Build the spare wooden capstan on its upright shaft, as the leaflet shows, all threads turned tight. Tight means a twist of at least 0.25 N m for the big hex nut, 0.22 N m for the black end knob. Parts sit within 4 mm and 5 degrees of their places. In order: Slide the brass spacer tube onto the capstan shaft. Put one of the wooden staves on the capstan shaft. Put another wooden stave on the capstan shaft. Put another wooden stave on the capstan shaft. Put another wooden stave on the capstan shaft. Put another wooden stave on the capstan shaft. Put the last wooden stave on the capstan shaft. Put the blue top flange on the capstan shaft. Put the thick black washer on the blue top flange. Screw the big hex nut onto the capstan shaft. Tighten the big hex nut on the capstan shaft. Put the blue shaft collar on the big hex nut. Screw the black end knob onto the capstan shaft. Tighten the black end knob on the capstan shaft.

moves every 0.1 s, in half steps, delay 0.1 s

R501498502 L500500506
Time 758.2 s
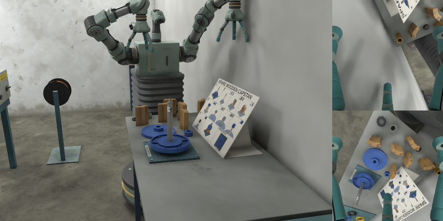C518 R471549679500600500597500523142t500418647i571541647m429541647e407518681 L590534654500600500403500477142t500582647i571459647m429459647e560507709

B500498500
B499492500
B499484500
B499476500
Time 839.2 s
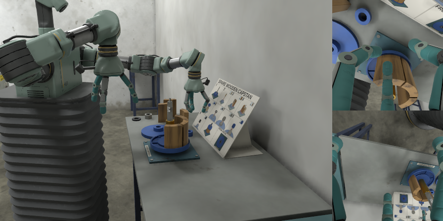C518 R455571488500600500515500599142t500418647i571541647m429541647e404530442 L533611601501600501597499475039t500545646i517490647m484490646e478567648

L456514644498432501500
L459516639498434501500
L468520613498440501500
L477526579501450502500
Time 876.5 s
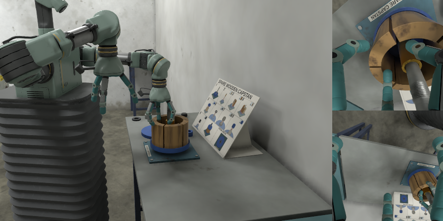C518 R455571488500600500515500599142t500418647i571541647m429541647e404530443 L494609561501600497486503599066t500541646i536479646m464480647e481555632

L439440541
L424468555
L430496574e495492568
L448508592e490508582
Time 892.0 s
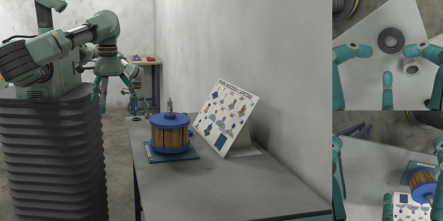C518 R454570488500600500515500599142t500418647i571541647m429541647e404530443 L460643678500600500485500599051t500534635i529483635m471483635e412557722

hold
hold
L498498501
hold
hold
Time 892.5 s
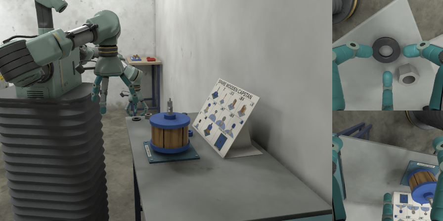C518 R455571488500600500515500599142t500418647i571541647m429541647e404530443 L460645680500600501485499599051t500534635i529483635m471483635e412557722

hold
hold
L499498496
L500498494
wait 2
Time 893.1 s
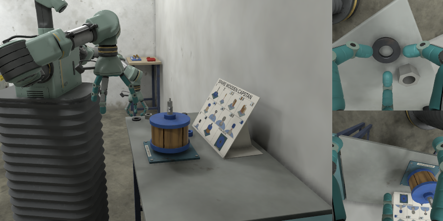C518 R455570488500600500515500599142t500418647i571541647m429541647e404530443 L460645679500600501485499599051t500534635i529483635m471483635e412557722

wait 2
L498500499
L498506499
L496510499
L496512499
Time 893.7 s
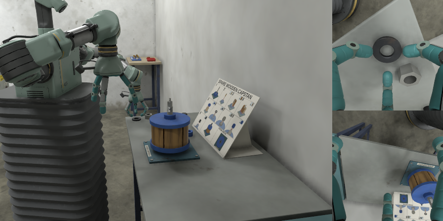C518 R454570488500600500515500599142t500418647i571541647m429541647e404530443 L460646679500600501485499599051t500534635i529483635m471483635e412557722

L496512499
L498510499
L498510499
L498508499
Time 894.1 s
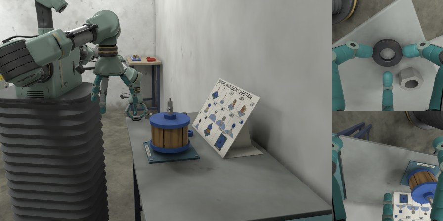C518 R455570488500600500515500599142t500418647i571541647m429541647e404530443 L460648679500600501485499599051t500534635i529483635m471483635e413558721

L498508499
L498508501
L498508501
L498510501
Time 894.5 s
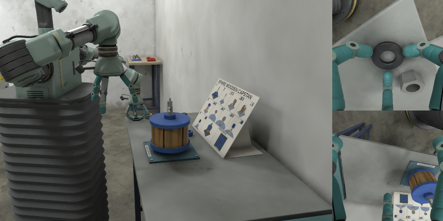C518 R455570488500600500515500599142t500418647i571541647m429541647e404530443 L460650679500600501485499599051t500534635i529483635m471483635e414559721

L498508499
L498508499
L498508499
L498498501
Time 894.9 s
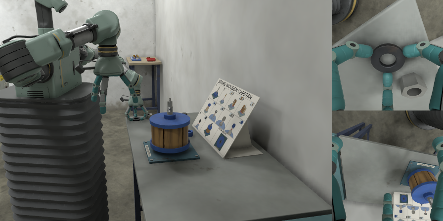C518 R455570488500600500515500599142t500418647i571541647m429541647e404530443 L460652679500600501485499599052t500534635i529483635m470483635e414560721

hold
hold
hold
hold
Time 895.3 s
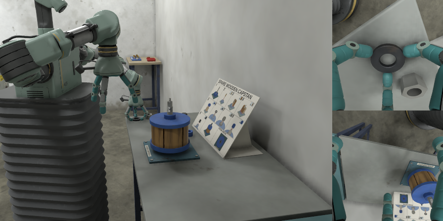C518 R455571488500600500515500599142t500418647i571541647m429541647e404530443 L460652679500600500485500599052t500534635i529483635m470483635e414560721

hold
L498502501t500498499i498501498m503502498
L498506501t500494498i496502498m505503498
L498508499i500500499m501501500
L498508499498500501500t500499500i498501500m502502500
L498508499t500497500i495503499m505503499
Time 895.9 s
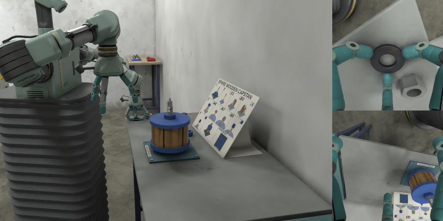C518 R454570488500600500515500599142t500418647i571541647m429541647e404530443 L460652679500600501485499599049t500532634i529483633m472483633e414560721

Lt500496499i492504498m507504498
hold
Li493503498
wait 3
L499484496
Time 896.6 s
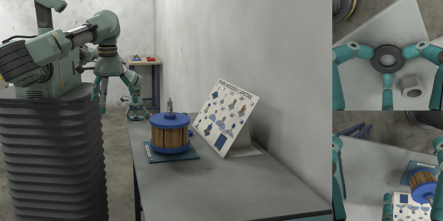C518 R454571488500600500515500599142t500418647i571541647m429541647e405530443 L460652679500600500485500599048t500532633i528484633m472484633e414560721

L502460487
L515436458
L527424428
L539420397
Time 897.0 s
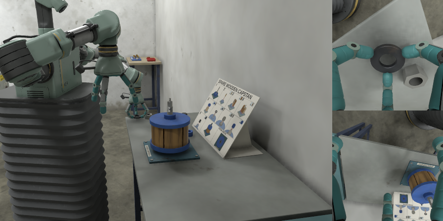C518 R455570489500600500515500599142t500418647i571541647m429541647e405530443 L462644673500600500485500599048t500532634i528484633m472484634e416560720

L547422382
L549422375
L551424375
L549424375
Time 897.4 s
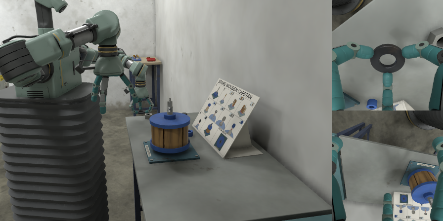C518 R455571488500600500515500599142t500418647i571541647m429541647e405530443 L471631652500600500485500599048t500532634i528484633m472484634e434565712

L549424375
L549424375
L549424375
L549424375
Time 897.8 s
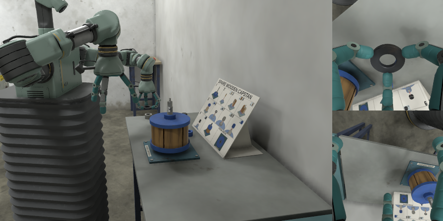C518 R455571488500600500515500599142t500418647i571541647m429541647e404530443 L480618630500600500485500599048t500532634i528484633m472484634e456563695

L549424375
L547424376
L547424376
L547424376
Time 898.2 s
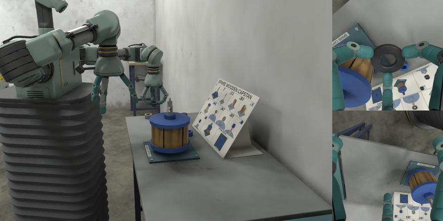C518 R455571488500600500515500599142t500418647i571541647m429541647e404530443 L489605607499600500485500599048t500532634i528484633m472484634e471553675

L549424375
L550424377
L548426378
L546434385
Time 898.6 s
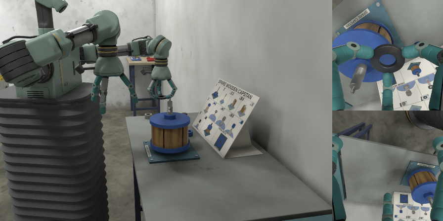C518 R455571488500600500515500599142t500418647i571541647m429541647e404530443 L498592585499600500485500599048t500532634i528484633m472484634e478542652

L541450397e513476378
L530482425
L518512453
L507528481
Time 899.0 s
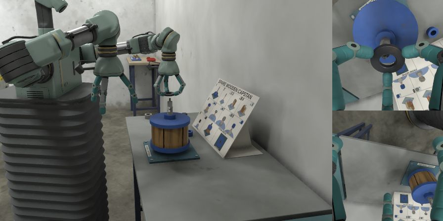C518 R454571488500600500515500599142t500418647i571541647m429541647e404530443 L504587569499600500485499599048t500532634i528484633m472484634e480539635

L501526496
L499520502
L497514503
hold
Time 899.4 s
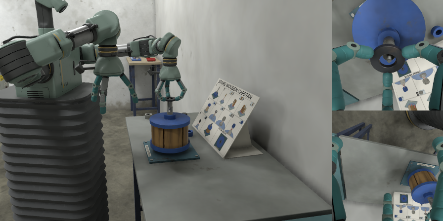C518 R455571488500600500515500599142t500418647i571541647m429541647e404530443 L505592568500600500485500599048t500532634i528484633m472484634e480543634

hold
hold
hold
Li494504498m507503497
hold
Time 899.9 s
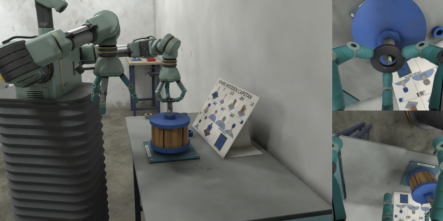C518 R454571488500600500515500599142t500418647i571541647m429541647e404530443 L505592568500600500485500599048t500532634i528484633m472484634e480543634

L497496505
hold
L497496505
hold
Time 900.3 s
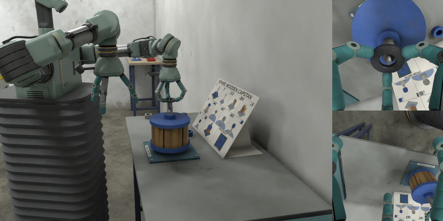C518 R454571488500600500515500599142t500418647i571541647m429541647e404530443 L505592569500600500485500599048t500532634i528484634m473483633e480543635

hold
L497498505
L499498504
L499502504
L499504504
L499508502
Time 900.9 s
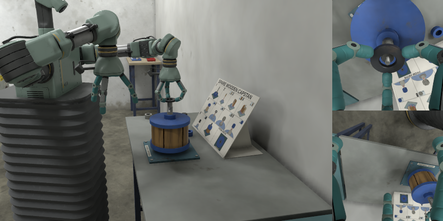C518 R454571488500600500515500599142t500418647i571541647m429541647e404530443 L505593569500600500485500599048t500532634i528484634m473483633e480543635

L499510502
L497510503
L497510503
L497510503
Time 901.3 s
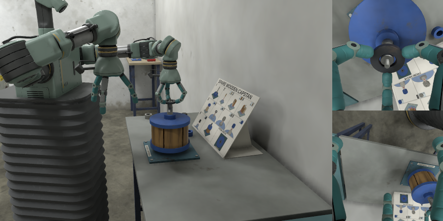C518 R455571488500600500515500599142t500418647i571541647m429541647e404530443 L505595569500600500485500599048t500532634i528484634m473483633e481545635

L499510502
L499510502
L499510502
L497510503
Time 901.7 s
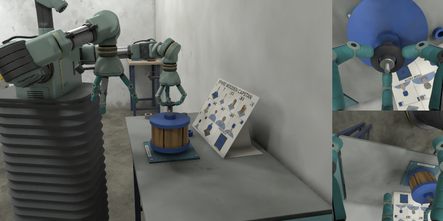C518 R454571488500600500515500599142t500418647i571541647m429541647e404530443 L505597569500600500485500599048t500532634i528484634m473483633e481547635

L497510503t500495498i493502498m506504498
L497510503
L499510502
L499510502
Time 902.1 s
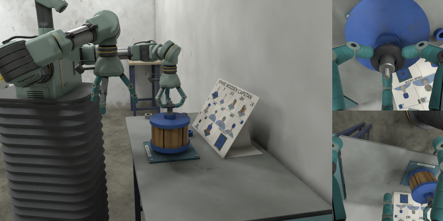C518 R454571488500600500515500599142t500418647i571541647m429541647e404530443 L505600569500600500485500599048t500532634i528483634m472483634e481548635

L499510502
L496510501
L496510501
L497510503
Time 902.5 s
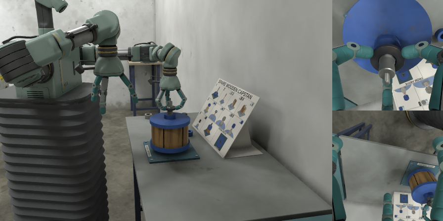C518 R454571488500600500515500599142t500418647i571541647m429541647e404530443 L505602569500600500485500599048t500532634i528483634m472483634e481550635

L497510503
L499510502
L499510502
L499510502
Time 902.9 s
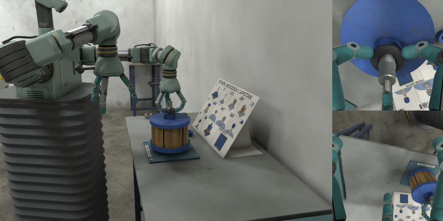C518 R454571488500600500515500599142t500418647i571541647m429541647e404530443 L505605569500600500485500599048t500532634i528483634m472483634e481552635

L497510503
L497510503
L497510503
L499508502
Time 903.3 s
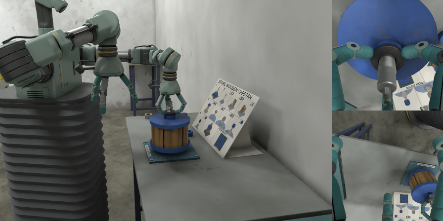C518 R454571488500600500515500599142t500418647i571541647m429541647e404530443 L505607569500600500485500599048t500532634i528483634m472483634e481554636

hold
hold
L499496502
hold
hold
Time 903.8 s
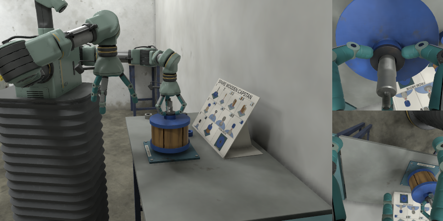C518 R454571488500600500515500599142t500418647i571541647m429541647e404530443 L505608569500600500485500599048t500532634i528483634m472483634e481554636

hold
L496498501
hold
Lt500497499i494504498m506503498
Lt500505506i502500505m499499505
Lt500522514i518490514m482490514
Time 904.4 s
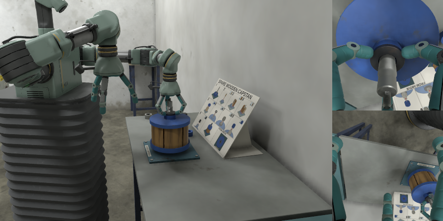C518 R454571488500600500515500599142t500418647i571541647m429541647e404530443 L505608569500600500485500599049t500533635i528484635m472483634e481554635

Lt500536514i534480514m466481514
Lt500540507i535479508m465480508
Lt500529500i524486501
Lt500516498i513493498m487493498
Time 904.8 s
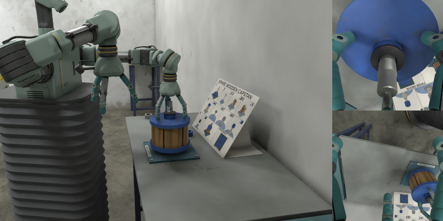C518 R455571488500600500515500599142t500418647i571541647m429541647e404530443 L505608569500600500485500599131t500575648i563463648m437463648e481554635

Lt500507498i508496498m492496498
Lt500504499m495497499
Lt500502499
Lt500501500
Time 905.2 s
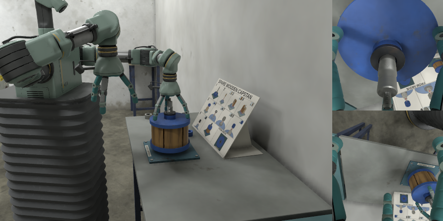C518 R454571488500600500515500599142t500418647i571541647m429541647e404530443 L505608569500600500485500599142t500583646i571459647m429459647e481554635

hold
Le501478498
Re504502501 Le501456498
Le499438496
Le498440492
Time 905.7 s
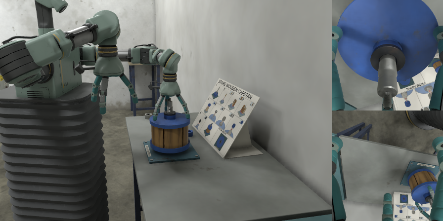C518 R455571488500600500515500599142t500418647i571541647m429541647e404530442 L505608569500600500485500599142t500582646i571459647m429459647e481547636

Le495440491
Le494440485
Le493446483
hold
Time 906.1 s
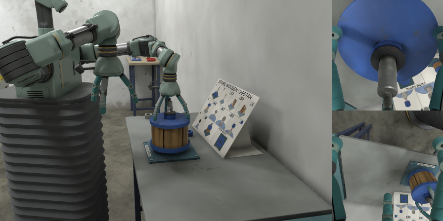C518 R454571488500600500515500599142t500418647i571541647m429541647e404530442 L505608569500600500485500599142t500582646i571459647m429459647e480536634

hold
hold
hold
L497474505t500495500i496502500m504502500
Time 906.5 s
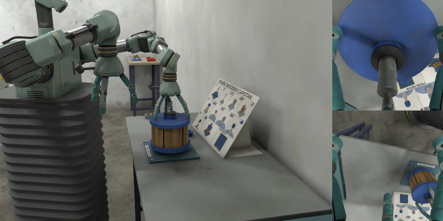C518 R455571488500600500515500599142t500418647i571541647m429541647e404530443 L505608569500600500485500599142t500582646i571459647m429459647e479534634

L496454509500502500500t500487500i489506500m510506500e494472502
L490444530500506500500m510506500e491462526
L483456557500510500500t500490500i491505500m509505500
L477480592500514500500t500494500i491505500m509505500
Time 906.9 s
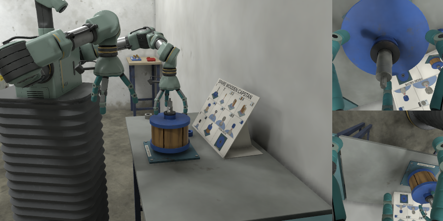C518 R454571488500600500515500599142t500418647i571541647m429541647e404530443 L504600573500600500488500599123t500569647i560465647m440465647e478529638

L472504618500518500500t500495500i490506500m509506500
L468524634500518500500t500495500i490506500m509506500
L465536639500520500500t500494500i490506500m509505500
L465542637500520500500t500493500i490506500m510505500
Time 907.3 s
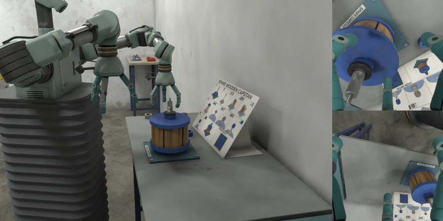C518 R455571488500600500515500599142t500418647i571541647m429541647e404530443 L499603595500600500499500600102t500563647i549472647m450472647e474531660

L464544635500520500500t500492500i490506500m510505500
L464544635501518502500t500492500i490506500m510506500
L464544635502518501500t500491500i490506500m510506500
L464544635502520501500t500491500i496502500m509506500
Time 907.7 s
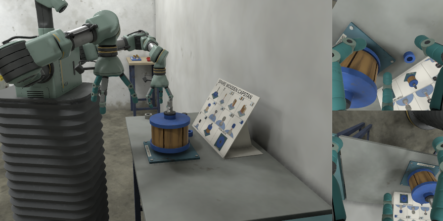C518 R454571488500600500515500599142t500418647i571541647m429541647e404530442 L493611619500600500511500599077t500553647i537479647m461478647e465538683

L466544635500520500500t500492500i495503500m505503500
L466544635500520500500t500489500m504502500
L466544635500520500500t500498500i495503499m504502499
L466544635502520499500t500489498i484509495m516509495
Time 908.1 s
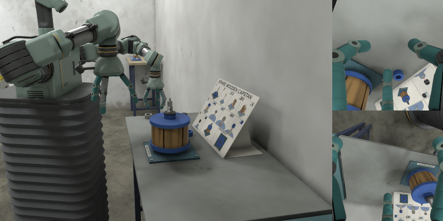C518 R454571488500600500515500599142t500418647i571541647m429541647e404530442 L487620643500600499523500597062t500542647i533481647m468481647e450546701

L466544635502520499500t500495500i499500500m501500500
L466544633502518499500t500490498i492504498m508504498
L466544633500518500500t500499501i507496502m492496502
L466546628500518500500
